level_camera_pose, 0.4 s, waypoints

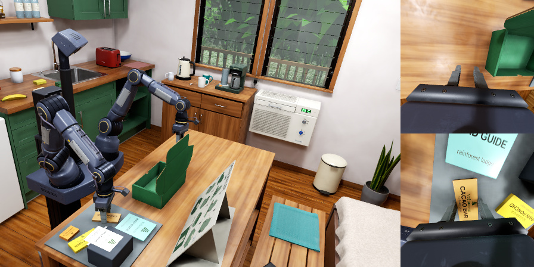R -313 877 913, 0 100 0, -2 0 -100, 49. L -41 756 1380, 0 98 -19, -39 -17 -90, 30. Base. Camera 899, 4 44 90, 99 -10 0
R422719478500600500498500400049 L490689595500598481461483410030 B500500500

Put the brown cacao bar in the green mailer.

R422718478500600500498500400039
